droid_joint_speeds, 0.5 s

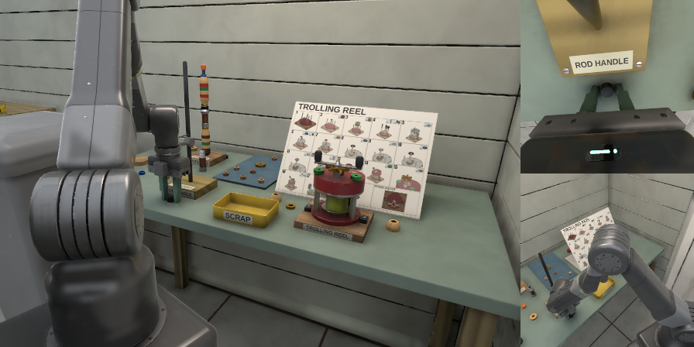R joints -53 48 88 0 44 37, 415 360 12, 0 0 -100, 28 -96 0, 33. Torso joints 362. Base. Camera -113 -454 417, 70 63 -33, 67 -74 2

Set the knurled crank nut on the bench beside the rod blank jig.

[0.00, -0.06, -0.01, 0.00, 0.07, 0.01, 0.70, 0.000, 0.000, 0.000, 0.000]
